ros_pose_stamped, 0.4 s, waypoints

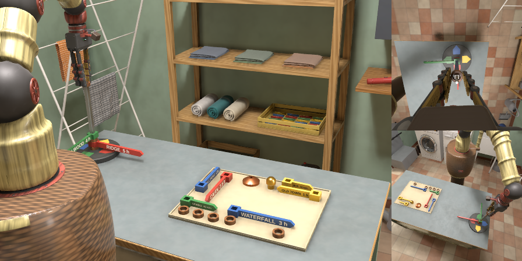R 798 170 1127, 0 0 -100, 97 -25 0, 31. Base. Camera -784 -541 1619, 90 17 -39, 17 -99 -4
pose: {position: {x: 0.7983, y: 0.1702, z: 1.1274}, orientation: {x: -0.791, y: -0.612, z: 0.001, w: 0.001}}
gripper: {position: 0.0309}
base: {forward: 0.0000, left: 0.0000, turn_left: 0.000}

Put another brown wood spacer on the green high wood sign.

pose: {position: {x: 0.7962, y: 0.1618, z: 0.9937}, orientation: {x: -0.771, y: -0.598, z: -0.173, w: 0.136}}
gripper: {position: 0.0296}
base: {forward: -0.0001, left: 0.0000, turn_left: 0.000}
